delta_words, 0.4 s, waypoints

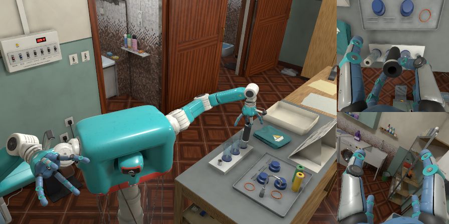R -265 549 538, 79 7 -61, -59 33 -74, 126, tips 0 -73 123, 72 0 123, 0 72 123, -72 0 123. L 481 878 1325, 10 99 0, 3 0 -100, 31, tips 0 22 123, 76 0 122, 0 -23 123, -75 0 122. Base. Camera 1996, 1 52 85, 100 -2 0

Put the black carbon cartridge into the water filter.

R right 0m500500500 L left 25 down 7 away 67 ccw 3 close 14t500484492i500500500m500523488r500500500 B500500500
